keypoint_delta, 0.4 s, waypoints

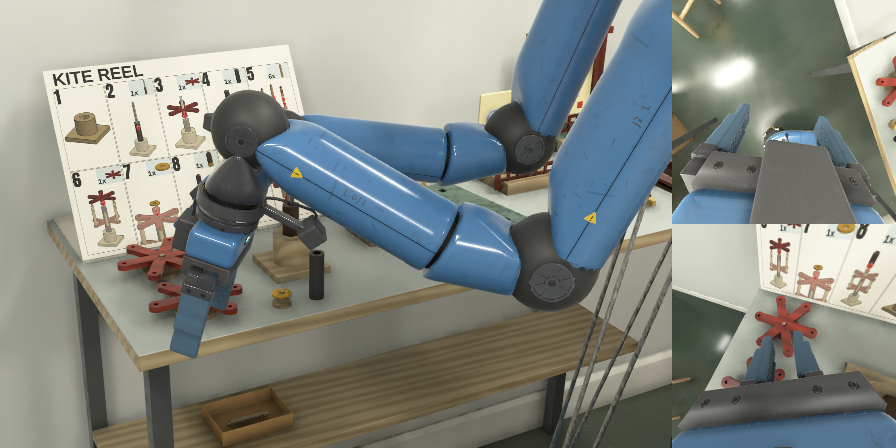R -199 581 1343, -60 71 38, 53 0 85, 28. L -137 521 949, -26 97 5, 19 0 98, 94. Base. Camera 675, 0 40 92, 100 -1 0

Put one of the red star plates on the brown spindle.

R481563513500500499499500499
